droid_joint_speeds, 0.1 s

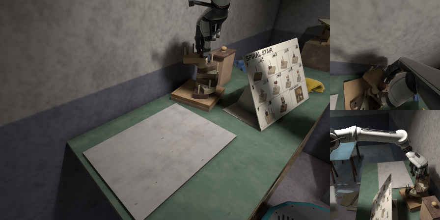R joints 8 31 72 -51 66 43, 764 -188 1086, -3 -1 -100, 56 -83 -1, 36, tips 21 38 177, 34 95 178, 9 95 178, -14 57 93, -30 56 85. Torso joints 530. Base. Camera 525 635 1349, 38 -73 -56, -89 -46 -1

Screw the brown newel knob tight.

[0.28, -0.17, 0.24, 1.25, -0.81, -1.69, 0.73, 0.000, 0.000, 0.000, 0.000, 0.000, 0.000, 0.000, 0.000, 0.000, 0.000, 0.000, 0.000, 0.000, 0.000, 0.000, 0.000, 0.000, 0.000, 0.00]
